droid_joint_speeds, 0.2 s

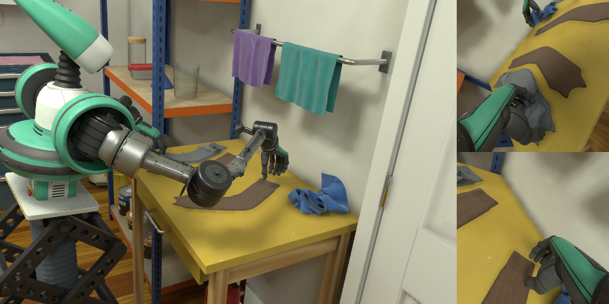R joints 67 38 -50 78 57 -66 8, 656 -199 913, 0 0 -100, 93 36 0, 36, tips 15 21 124, 21 72 125, 4 72 125, -12 73 122, -28 75 110. L joints 34 83 -43 136 59 -48 25, 403 207 878, 2 0 -100, -85 53 -2, 54, tips 15 -12 124, 21 -81 125, 4 -81 125, -12 -82 122, -28 -83 109. Torso joints 238. Base. Camera -272 -1127 1515, 58 72 -38, 80 -60 7

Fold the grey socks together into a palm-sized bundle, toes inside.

[0.00, 0.00, 0.00, 0.00, 0.00, 0.00, 0.00, 0.63, 0.000, 0.000, 0.000, 0.000, 0.000, 0.000, 0.000, 0.000, 0.000, 0.000, 0.000, 0.000, 0.000, 0.000, 0.000, 0.01, -0.04, 0.00, -0.02, 0.00, -0.02, -0.02, 0.61, 0.005, -0.067, -0.010, 0.000, 0.032, 0.000, 0.002, 0.023, -0.002, 0.000, 0.005, 0.000, 0.000, 0.005, 0.000, 0.000, 0.000, 0.000, 0.00]
